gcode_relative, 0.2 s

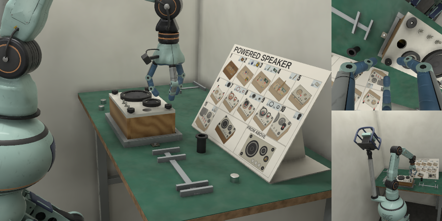R 374 -165 147, 0 1 -100, 6 100 1, 52, tips 0 -33 146, 30 17 146, -30 17 146. Base. Camera -30 -1246 481, 33 89 -32, 94 -34 0

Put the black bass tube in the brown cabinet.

G91 G1 X20.7 Y-45.5 Z-3.7 A0.0 B0.1 C-10.8 S50.7
M100 (middle) 0.8 -1.0 0.4
